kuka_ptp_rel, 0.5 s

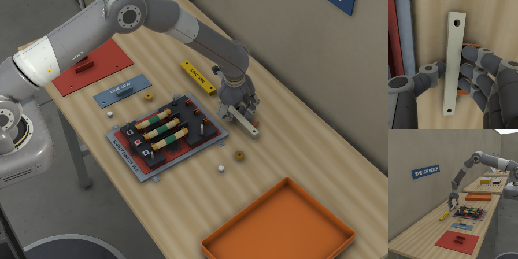R joints -6 64 -8 75 13 43 -39, 747 44 894, 12 13 -99, 97 19 14, 22, tips 0 -24 176, 30 22 179, 0 21 179, -30 20 178. Torso joints 908. Base. Camera 136 -1093 2293, 25 61 -75, 91 -42 -4

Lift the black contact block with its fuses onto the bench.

PTP_REL {A1 -0.19, A2 -1.70, A3 -0.26, A4 0.78, A5 -0.60, A6 1.06, A7 0.05}
GRIP(26.7)
SET_index({index_x 0.0, index_y 0.1, index_z -0.9})
SET_middle({middle_x 0.0, middle_y 0.5, middle_z -0.9})
SET_ring({ring_x 0.0, ring_y 1.5, ring_z 0.1})
